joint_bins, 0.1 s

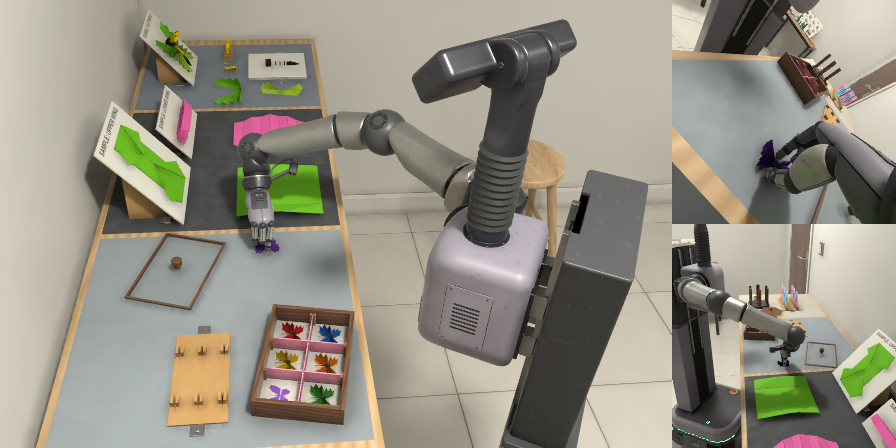R joints 98 33 53 53 -27 -85 -118, 528 -173 15, -2 3 -100, -54 84 4, 7, tips 12 25 105, 13 54 105, 6 37 63, -8 34 55. Torso joints 673. Base. Camera -53 826 982, 30 -72 -62, -91 -41 3

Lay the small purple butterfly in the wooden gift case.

128 128 128 128 128 128 128 7 128 128 128 129 127 128 128 128 128 128 128 128 128 128 128 128
